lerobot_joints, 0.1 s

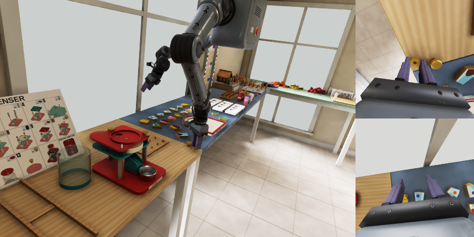R joints 53 -1 -86 74 -60 -67 -38, 486 95 198, 55 -3 -84, 1 -100 4, 57. L joints -14 64 -81 113 9 -48 -41, 3 287 36, 0 0 -100, 86 -51 0, 26. Torso joints 767. Base. Camera -370 1253 550, 43 -83 -35, -86 -50 12
{"right_j1.pos": 53.0, "right_j2.pos": -1.5, "right_j3.pos": -86.1, "right_j4.pos": 73.8, "right_j5.pos": -60.5, "right_j6.pos": -67.4, "right_j7.pos": -38.2, "right_grip.pos": 61, "left_j1.pos": -13.9, "left_j2.pos": 64.0, "left_j3.pos": -81.1, "left_j4.pos": 113.0, "left_j5.pos": 8.6, "left_j6.pos": -48.0, "left_j7.pos": -40.7, "left_grip.pos": 27, "t1.pos": 766.8, "forward.pos": 0.0, "left.pos": 0.0, "turn_left.pos": 0.0}

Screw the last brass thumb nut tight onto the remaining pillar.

{"right_j1.pos": 53.0, "right_j2.pos": -1.5, "right_j3.pos": -86.1, "right_j4.pos": 73.8, "right_j5.pos": -60.4, "right_j6.pos": -67.3, "right_j7.pos": -38.2, "right_grip.pos": 61, "left_j1.pos": -14.9, "left_j2.pos": 68.9, "left_j3.pos": -81.3, "left_j4.pos": 120.3, "left_j5.pos": 10.2, "left_j6.pos": -50.3, "left_j7.pos": -41.0, "left_grip.pos": 15, "t1.pos": 767.0, "forward.pos": 0.0, "left.pos": 0.1, "turn_left.pos": 0.0}
